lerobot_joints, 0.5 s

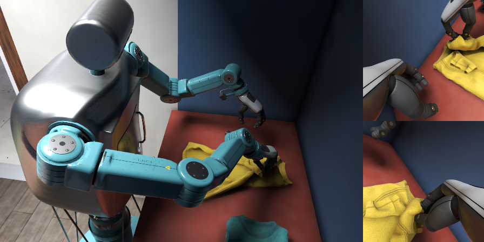R joints 80 -6 -96 61 -145 51 -115, 588 126 77, 13 6 -99, 91 39 14, 0, tips 17 41 123, 21 54 125, 7 51 124. L joints 30 33 -4 105 40 -85 -2, 532 319 122, 0 0 -100, -96 27 0, 42, tips 15 -19 124, 21 -75 125, 4 -75 125. Torso joints 295. Base. Camera 393 -643 886, -11 77 -63, 99 15 1
{"right_j1.pos": 79.9, "right_j2.pos": -5.6, "right_j3.pos": -96.0, "right_j4.pos": 61.1, "right_j5.pos": -144.9, "right_j6.pos": 50.8, "right_j7.pos": -115.1, "right_grip.pos": 0, "right_thumb_x.pos": 16.6, "right_thumb_y.pos": 40.8, "right_thumb_z.pos": 122.7, "right_index_x.pos": 21.0, "right_index_y.pos": 54.3, "right_index_z.pos": 125.3, "right_middle_x.pos": 7.1, "right_middle_y.pos": 51.3, "right_middle_z.pos": 124.2, "left_j1.pos": 29.8, "left_j2.pos": 33.1, "left_j3.pos": -4.3, "left_j4.pos": 105.0, "left_j5.pos": 40.1, "left_j6.pos": -84.7, "left_j7.pos": -1.8, "left_grip.pos": 43, "left_thumb_x.pos": 15.3, "left_thumb_y.pos": -18.6, "left_thumb_z.pos": 124.4, "left_index_x.pos": 21.3, "left_index_y.pos": -75.3, "left_index_z.pos": 125.5, "left_middle_x.pos": 4.0, "left_middle_y.pos": -74.9, "left_middle_z.pos": 125.3, "t1.pos": 295.5, "forward.pos": 0.0, "left.pos": 0.0, "turn_left.pos": 0.0}

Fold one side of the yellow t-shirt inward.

{"right_j1.pos": 77.5, "right_j2.pos": -7.6, "right_j3.pos": -96.8, "right_j4.pos": 55.6, "right_j5.pos": -143.9, "right_j6.pos": 41.4, "right_j7.pos": -123.1, "right_grip.pos": 0, "right_thumb_x.pos": 20.4, "right_thumb_y.pos": 73.1, "right_thumb_z.pos": 104.3, "right_index_x.pos": 19.3, "right_index_y.pos": 29.3, "right_index_z.pos": 112.0, "right_middle_x.pos": 5.1, "right_middle_y.pos": 40.8, "right_middle_z.pos": 118.3, "left_j1.pos": 29.9, "left_j2.pos": 33.1, "left_j3.pos": -4.2, "left_j4.pos": 105.1, "left_j5.pos": 40.2, "left_j6.pos": -84.8, "left_j7.pos": -1.7, "left_grip.pos": 44, "left_thumb_x.pos": 15.0, "left_thumb_y.pos": -18.7, "left_thumb_z.pos": 124.4, "left_index_x.pos": 21.2, "left_index_y.pos": -75.5, "left_index_z.pos": 125.5, "left_middle_x.pos": 4.0, "left_middle_y.pos": -75.0, "left_middle_z.pos": 125.2, "t1.pos": 294.7, "forward.pos": -0.2, "left.pos": 0.0, "turn_left.pos": 0.0}
